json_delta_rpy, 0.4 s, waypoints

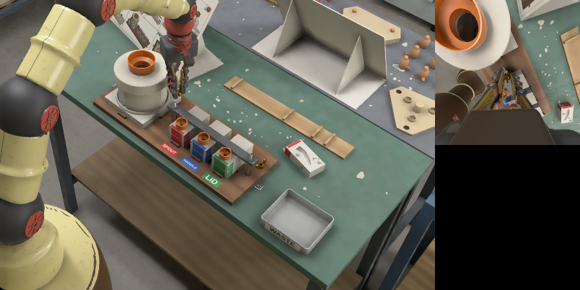R 635 236 129, 0 0 -100, 95 -30 0, 14. Camera -153 -745 1316, 46 47 -75, 76 -65 6

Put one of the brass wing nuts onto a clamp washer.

{"arm": {"position": {"x": -15.2, "y": -5.4, "z": -4.0}, "rotation": {"roll": -0.1, "pitch": 0.1, "yaw": 37.5}, "grip": 0.06}}
